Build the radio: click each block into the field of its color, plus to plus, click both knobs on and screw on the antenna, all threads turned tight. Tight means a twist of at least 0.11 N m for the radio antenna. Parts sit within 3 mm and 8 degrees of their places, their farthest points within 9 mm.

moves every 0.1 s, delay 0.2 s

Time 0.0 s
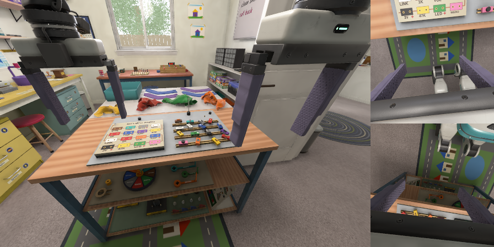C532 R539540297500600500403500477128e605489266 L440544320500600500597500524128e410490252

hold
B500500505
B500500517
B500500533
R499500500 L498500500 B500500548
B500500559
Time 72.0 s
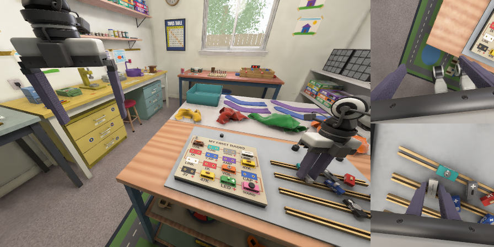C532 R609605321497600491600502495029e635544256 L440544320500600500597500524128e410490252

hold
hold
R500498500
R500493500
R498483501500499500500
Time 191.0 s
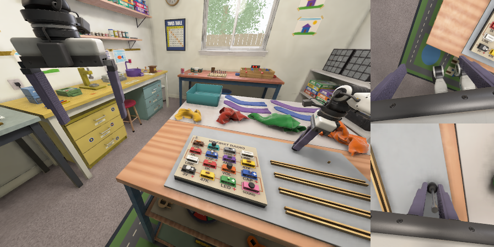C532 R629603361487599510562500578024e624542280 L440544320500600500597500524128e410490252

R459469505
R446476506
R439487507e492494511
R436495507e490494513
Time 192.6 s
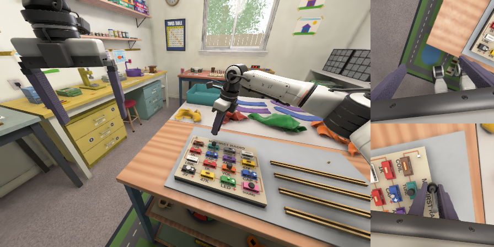C532 R527590372487599510562500578024e585534309 L440544320500600500597500524128e410490252

R470505503
R485502502
R495500502
hold
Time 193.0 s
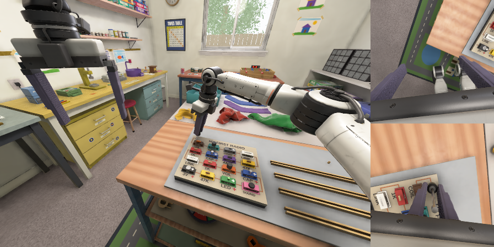C532 R513592373487599510562500578024e574534312 L440544320500600500597500524128e410490252

R500500500
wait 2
R500500499
R500502499
R501505499
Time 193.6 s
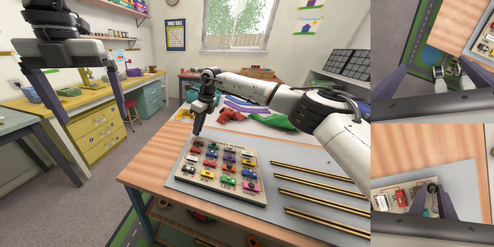C532 R513593373487599510562500578024e573534313 L440544320500600500597500524128e410490252

R501508499
R500507500
R500505500
R500504500
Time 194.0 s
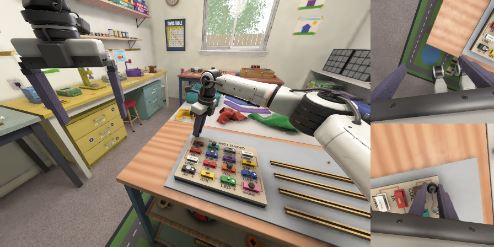C532 R513595373487599510562500578024e574536313 L440544320500600500597500524128e410490252

R500504500
R500504500
R500504500
R500504500
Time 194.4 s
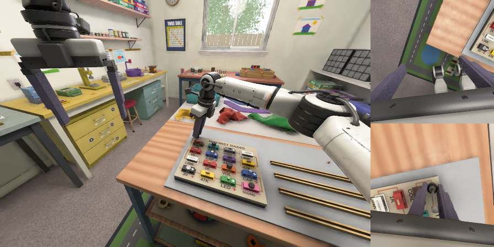C532 R513597373487599511562500578024e574536313 L440544320500600500597500524128e410490252

R500503500
R500501500
hold
hold
R500501500500500500510
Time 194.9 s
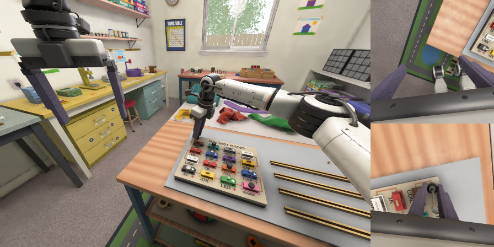C532 R513598373487599511562500578024e574537313 L440544320500600500597500524128e410490252

hold
hold
R500501500
R500501500500496500500
R500501500499490499500
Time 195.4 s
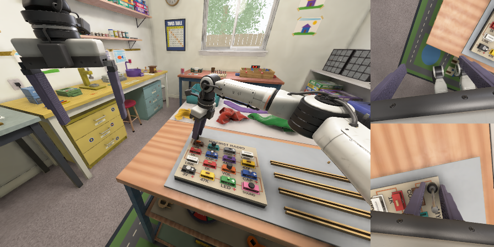C532 R513598373487599511562500578034e574537313 L440544320500600500597500524128e410490252

R500501500499477497500
R500501500498460495500
R500500500499449494500
R500499500500444494500
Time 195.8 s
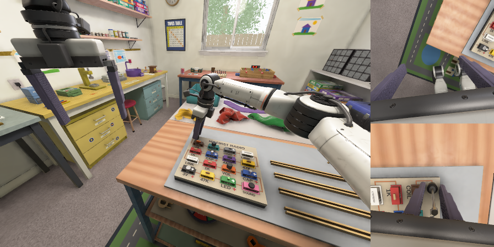C532 R513598373488599504530500595034e569537314 L440544320500600500597500524128e409490252

R500499500501443494500
R500500500502443494500
R500500500503444495500
R500500500503444497500
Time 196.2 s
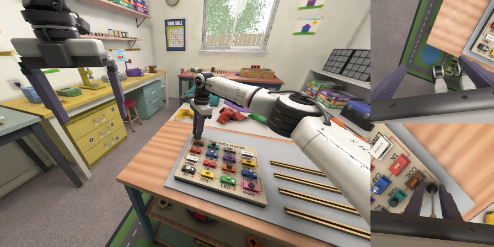C532 R513598373497600498448500585034e559537314 L440544320500600500597500524128e410490252

R500499500502443499500
R500499501501443500500
R500500500500444500500
R500500500500445500500
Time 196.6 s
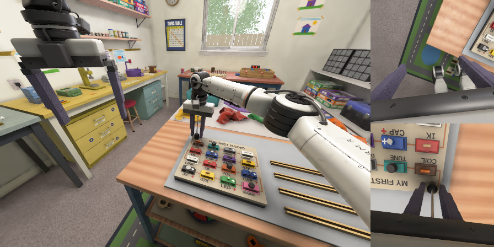C532 R513598373500600500401500516034e559537314 L440544320500600500597500524128e410490252

R500500500500454500496
R500500500500470499500
R500500500500484499500
R500500500500494500500
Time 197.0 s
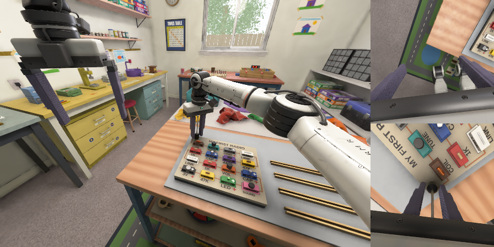C532 R513598373500600500413500451034e559537314 L440544320500600500597500524128e410490252

R500500500500499500496
hold
R500500500500500500496
hold
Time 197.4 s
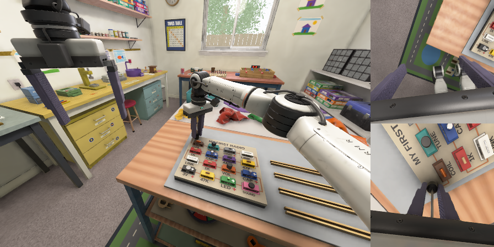C532 R513598373500600500415500447024e558537314 L440544320500600500597500524128e410490252

R500500500500500500496
hold
R500500500500500500496
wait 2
R500500500500507500500
R500500500500517500500
R500500500500533500500
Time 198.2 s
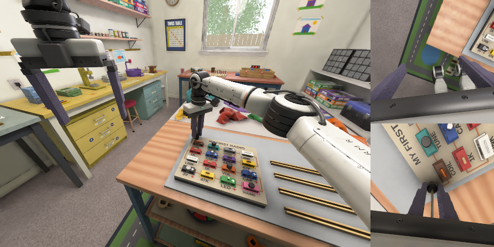C532 R513598373500600500413500450024e558537314 L440544320500600500597500524128e410490252

R500500500500547500500
R500500500500554500500
R500500500500557500500
R500500500500557500500
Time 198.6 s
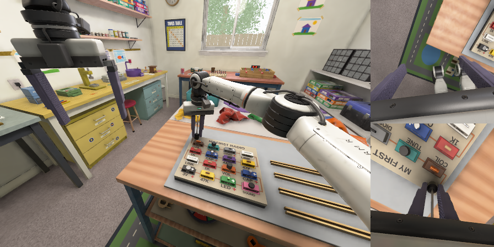C532 R513598373500600500401500512024e558537314 L440544320500600500597500524128e410490252

R500500500500557500500
R500500500500557500500
R500500500500557500500
R500500500500557500500
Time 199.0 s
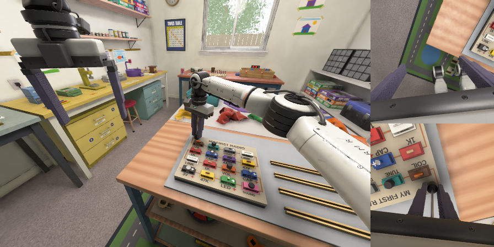C532 R513598373500600500445500584024e558537314 L440544320500600500597500524128e410490252

R500500500500557500500
R500500500500557500500e501495499
R500500500500558500500
R500500500500558500500
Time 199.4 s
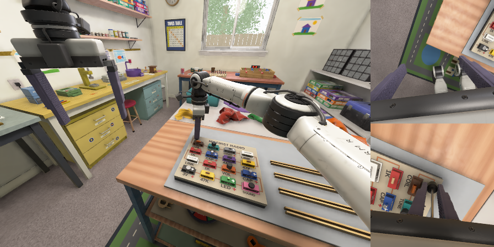C532 R513598373500600500529500596024e559536314 L440544320500600500597500524128e410490252

R500500500500557500500
R500500500500557500500
R500500501500557500500
R500500501500557500500
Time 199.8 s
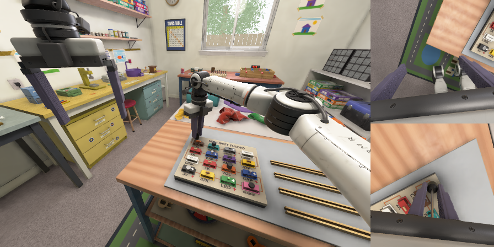C532 R513598373500600500592500539024e559535314 L440544320500600500597500524128e410490252

R500500501500557500500
R500500501500557500500
R500500501500557500500
R500500501500558500500
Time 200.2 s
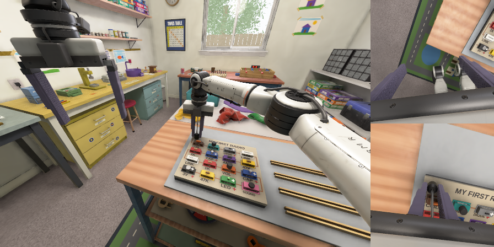C532 R513598373500600500590500456024e559535314 L440544320500600500597500524128e410490252

R500500500500558500500
R500500500500557500500
R500500500500557500500
R500500500500556500500
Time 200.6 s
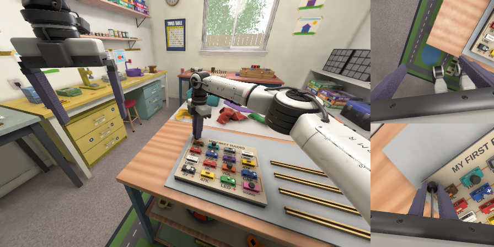C532 R513598373500600500523500403024e559535314 L440544320500600500597500524128e410490252

R500500500500552500500
R500500500500539500500
R500500500500523500500
R500500500500511500500
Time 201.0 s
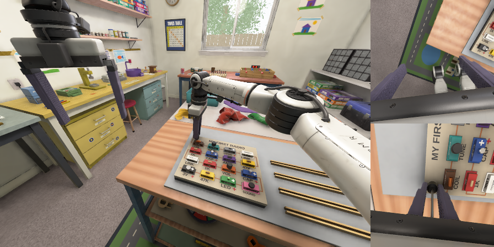C532 R513598373500600500451500413024e559534314 L440544320500600500597500524128e410490252

hold
hold
R500500500500500500510
R500500500500500500505
hold
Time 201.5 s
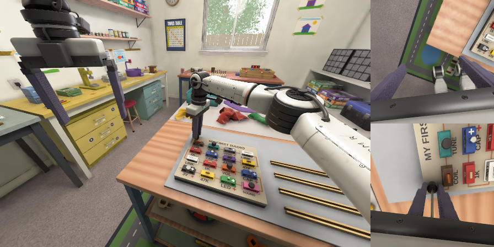C532 R513598373500600500443500418024e559534314 L440544320500600500597500524128e410490252

hold
hold
hold
R500500500500498500500
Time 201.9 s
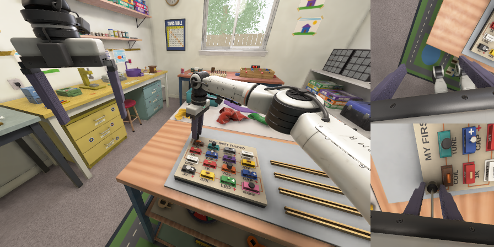C532 R513598373500600500443500418029e559534314 L440544320500600500597500524128e410490252

R500500500500493500500
R500500500500484500500
R500500500500468500500
R500500500500454500500
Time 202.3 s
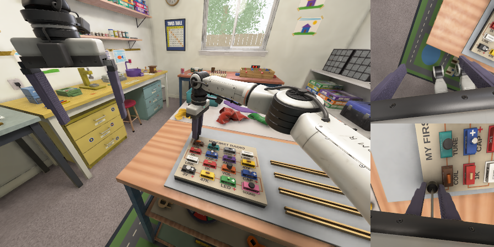C532 R513598373500600500450500414029e559534314 L440544320500600500597500524128e410490252

R500500500500447500500
R500501500500444500500
R500501500500443500500
R500500500500443500500
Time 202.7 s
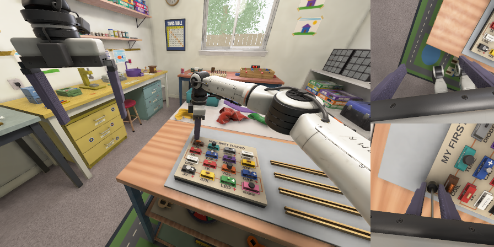C532 R513598373499600500518500402029e559535314 L440544320500600500597500524128e410490252

R500500500500444500500
R500500500501444500500
R500500500501443500500
R501500500500443500500
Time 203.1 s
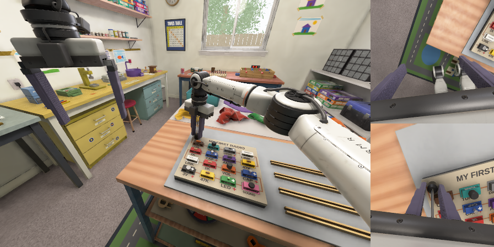C532 R513598373500600500586500449029e559536314 L440544320500600500597500524128e410490252

R500500500500444500500
R500500500500444500500
R500500500500444500500
R500500500500444500500
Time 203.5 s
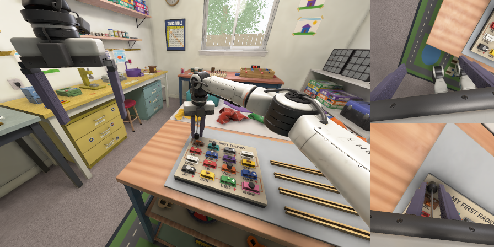C532 R513598373500600500595500532029e559536314 L440544320500600500597500524128e410490252

R500500500500443500500
R500500500500443500500
R500500501500444500500
R500500500500444500500
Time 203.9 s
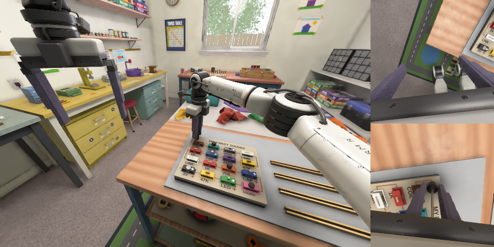C532 R513598373500600500537500593029e559536314 L440544320500600500597500524128e410490252

R500500500500443500500
R500500500500443500500
R500500500500444500500
R500500500500444500500
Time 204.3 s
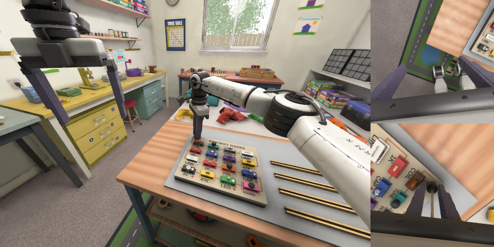C532 R513598373500600500453500589029e559537314 L440544320500600500597500524128e410490252

R500500500500444500500
R500500500500444500500
R500500500500444500500
R500500500500448500496
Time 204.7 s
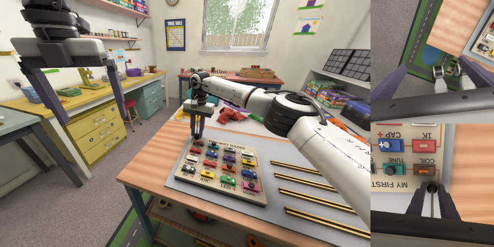C532 R513598373500600500403500523029e559537314 L440544320500600500597500524128e410490252

R500500500500462500500
R500500500500477500500
R500500500500489499500
R500500500500497499496
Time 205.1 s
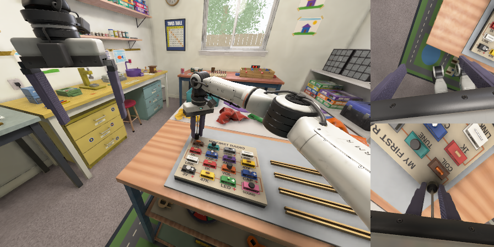C532 R513598373500600500409500458027e559537314 L440544320500600500597500524128e410490252

R500500500500500500500
R500500500500500500496
R500500500500500500505
hold
R500500500500502500500
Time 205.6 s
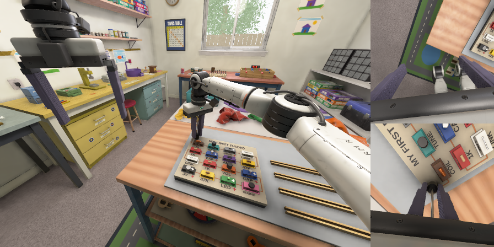C532 R513598373500600500412500452024e559537314 L440544320500600500597500524128e410490252

R500500500500508500500
R500500500500516500500
R500500500500532500500
R500500500500546500500
R500500500500553500500
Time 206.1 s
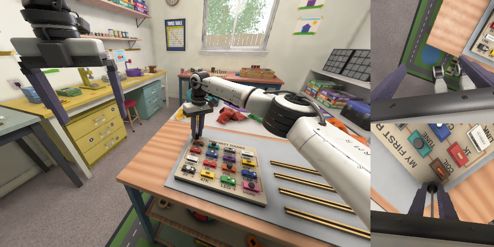C532 R513598373500600500405500470024e559537314 L440544320500600500597500524128e410490252

R500500500500556500500
R500500500500557500500e501496499
R500500500500556500500
R500500500500556500500
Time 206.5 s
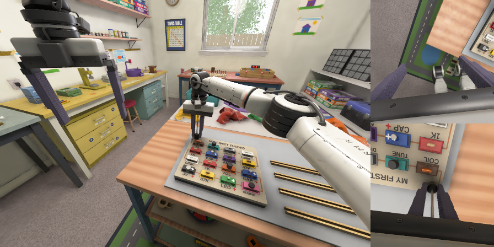C532 R513598373500600500413500549024e559537314 L440544320500600500597500524128e410490252

R500500500500557500500
R500500500500557500500
R500500500500556500500
R500500500500556500500
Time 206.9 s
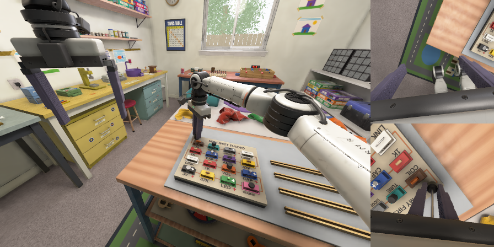C532 R513598373500600500480500598024e559536314 L440544320500600500597500524128e410490252

R500500500500557500500
R500500500500557500500
R500500500500556500500
R500500500500556500500
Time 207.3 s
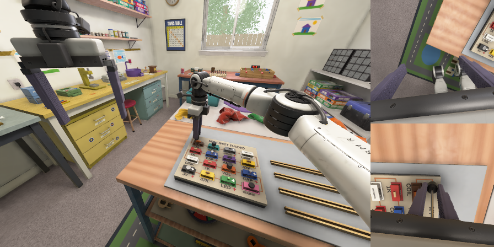C532 R513598373500600500561500579024e559536314 L440544320500600500597500524128e410490252

R500500500500557500500
R500500500500557500500
R500500500500556500500
R500500500500556500500
